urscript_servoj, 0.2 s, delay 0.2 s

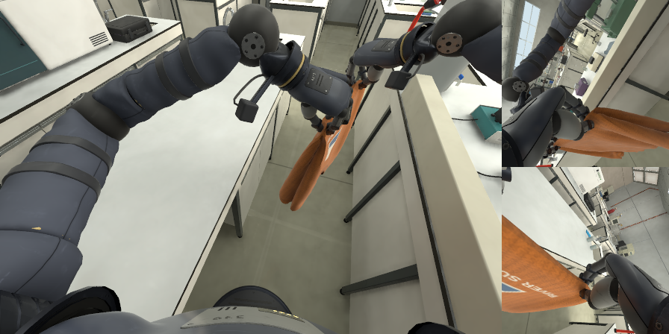R joints 106 56 -92 102 78 -53 -2, 628 -229 407, 41 -18 -90, 66 73 15, 0, tips 10 38 123, 25 51 124, 10 56 128, -13 47 122, -27 49 109. L joints 85 18 -65 104 93 -61 -34, 447 -120 407, 33 -30 -89, 37 91 -17, 1, tips 17 -38 124, 20 -56 127, 6 -53 127, -13 -47 122, -28 -49 109. Torso joints 864. Base. Head 5 52. Camera 125 6 668, 61 5 -79, 9 -100 0
servoj([1.8474, 0.9779, -1.6033, 1.7722, 1.3573, -0.9193, -0.0389]) # right
rq_move(255) # right
set_thumb([0.010, 0.038, 0.123]) # right
set_index([0.025, 0.051, 0.124]) # right
set_middle([0.010, 0.056, 0.128]) # right
set_ring([-0.013, 0.047, 0.122]) # right
set_little([-0.027, 0.049, 0.109]) # right
servoj([1.4795, 0.3187, -1.1346, 1.8153, 1.6170, -1.0719, -0.5920]) # left
rq_move(252) # left
set_thumb([0.017, -0.038, 0.124]) # left
set_index([0.020, -0.056, 0.127]) # left
set_middle([0.006, -0.053, 0.127]) # left
set_ring([-0.013, -0.047, 0.122]) # left
set_little([-0.028, -0.049, 0.109]) # left
set_torso([0.864])
set_base([0.000, 0.000, 0.0000])
set_head([0.0890, 0.9075])

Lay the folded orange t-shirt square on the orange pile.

servoj([1.8458, 0.9742, -1.6038, 1.7652, 1.3592, -0.9185, -0.0426]) # right
set_thumb([0.020, 0.072, 0.106]) # right
set_index([0.020, 0.038, 0.117]) # right
set_middle([0.005, 0.037, 0.119]) # right
servoj([1.4786, 0.3182, -1.1345, 1.8106, 1.6194, -1.0727, -0.5966]) # left
rq_move(255) # left
set_thumb([0.019, -0.075, 0.104]) # left
set_index([0.019, -0.033, 0.116]) # left
set_middle([0.005, -0.039, 0.119]) # left
set_ring([-0.012, -0.047, 0.122]) # left
set_little([-0.028, -0.048, 0.109]) # left
set_base([-0.009, 0.000, -0.0003])
set_head([0.0867, 0.9073])
